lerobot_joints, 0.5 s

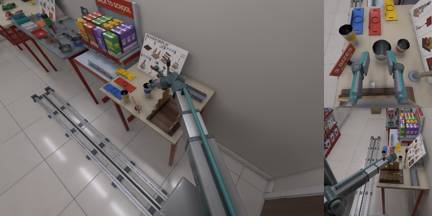R joints -50 88 101 110 43 -51 122, 483 693 985, -1 80 -59, 100 1 0, 36. Torso joints 658. Base. Camera 11 216 1638, 45 37 -81, 64 -77 0
{"j1.pos": -49.5, "j2.pos": 87.6, "j3.pos": 100.8, "j4.pos": 109.5, "j5.pos": 42.9, "j6.pos": -50.8, "j7.pos": 122.1, "grip.pos": 37, "t1.pos": 658.1, "forward.pos": 0.0, "left.pos": 0.0, "turn_left.pos": 0.0}

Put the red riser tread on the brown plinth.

{"j1.pos": -57.0, "j2.pos": 85.1, "j3.pos": 147.4, "j4.pos": 155.9, "j5.pos": 39.1, "j6.pos": -44.1, "j7.pos": 128.3, "grip.pos": 23, "t1.pos": 658.1, "forward.pos": 0.0, "left.pos": 0.1, "turn_left.pos": 0.0}
